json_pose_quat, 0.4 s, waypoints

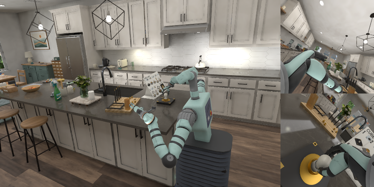R 496 -526 98, -1 0 -100, 99 13 -1, 39, tips 14 16 104, 20 67 105, 6 67 105. L 441 246 261, 53 -84 -6, -78 -47 -42, 81, tips 13 10 103, 18 -89 104, 3 -89 105. Base. Camera -222 1365 786, 46 -83 -31, -88 -47 -6
{"right": {"position": [0.496, -0.526, 0.098], "rotation": [0.002, -0.661, -0.751, 0.002], "gripper": 0.039, "thumb": [0.014, 0.016, 0.104], "index": [0.020, 0.067, 0.105], "middle": [0.006, 0.067, 0.105]}, "left": {"position": [0.441, 0.246, 0.261], "rotation": [0.195, 0.547, -0.479, 0.658], "gripper": 0.081, "thumb": [0.013, 0.010, 0.103], "index": [0.018, -0.089, 0.104], "middle": [0.003, -0.089, 0.105]}, "base": [0.000, 0.000, 0.000]}

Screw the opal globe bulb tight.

{"right": {"position": [0.497, -0.526, 0.097], "rotation": [0.004, -0.906, -0.424, -0.004], "gripper": 0.024, "thumb": [0.014, 0.029, 0.101], "index": [0.019, 0.059, 0.104], "middle": [0.005, 0.059, 0.103]}, "left": {"rotation": [0.195, 0.548, -0.479, 0.658]}}
